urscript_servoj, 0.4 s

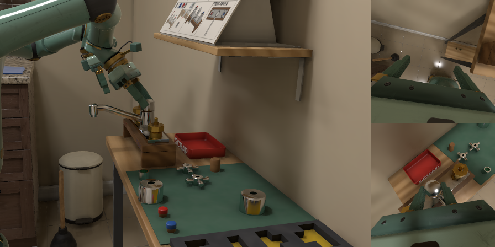R joints 128 5 -114 102 -138 107 91, 549 -46 139, 58 -33 -75, -49 -87 2, 39. L joints 72 68 -48 129 112 -117 -87, 473 309 120, 34 0 -94, 0 -100 0, 110. Torso joints 231. Base. Camera 298 -1183 385, 30 92 -25, 95 -30 4
servoj([2.2269, 0.0860, -1.9913, 1.7875, -2.4169, 1.8602, 1.5897]) # right
rq_move(164) # right
servoj([1.2549, 1.1907, -0.8370, 2.2546, 1.9573, -2.0449, -1.5246]) # left
rq_move(0) # left
set_torso([0.231])
set_base([0.000, 0.000, 0.0000])

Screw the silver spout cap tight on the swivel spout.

servoj([2.1656, -0.2101, -2.0981, 1.1730, -2.2159, 2.2688, 1.6880]) # right
rq_move(186) # right
servoj([1.2538, 1.1921, -0.8356, 2.2560, 1.9571, -2.0427, -1.5259]) # left
